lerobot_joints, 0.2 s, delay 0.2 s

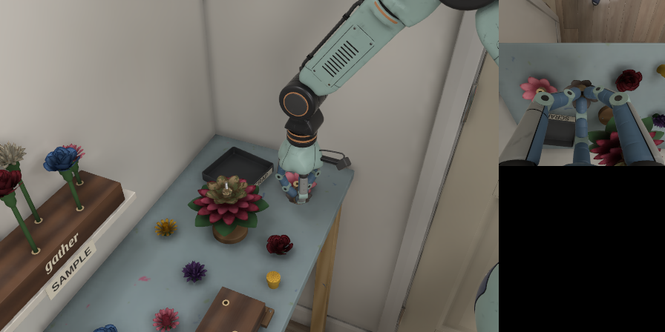R joints -18 32 106 -4 35 -64, 452 148 85, 1 0 -100, 10 100 0, 7, tips 0 -11 146, 11 6 146, -10 5 146. Torso joints 286. Base. Camera -55 692 790, 60 -48 -65, -65 -76 -3
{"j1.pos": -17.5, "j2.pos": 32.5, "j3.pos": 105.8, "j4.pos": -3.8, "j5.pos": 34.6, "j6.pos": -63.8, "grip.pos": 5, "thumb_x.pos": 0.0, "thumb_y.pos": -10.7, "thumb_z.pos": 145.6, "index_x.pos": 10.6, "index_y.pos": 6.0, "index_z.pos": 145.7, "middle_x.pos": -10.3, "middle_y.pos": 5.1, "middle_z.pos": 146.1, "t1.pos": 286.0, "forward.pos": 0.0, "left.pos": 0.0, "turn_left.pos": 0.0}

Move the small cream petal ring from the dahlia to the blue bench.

{"j1.pos": -16.9, "j2.pos": 39.0, "j3.pos": 106.3, "j4.pos": -4.8, "j5.pos": 27.5, "j6.pos": -63.3, "grip.pos": 0, "thumb_x.pos": 0.0, "thumb_y.pos": 2.3, "thumb_z.pos": 138.5, "index_x.pos": -6.3, "index_y.pos": -3.9, "index_z.pos": 134.7, "middle_x.pos": 7.7, "middle_y.pos": -4.8, "middle_z.pos": 134.1, "t1.pos": 286.1, "forward.pos": 0.0, "left.pos": 0.0, "turn_left.pos": 0.0}
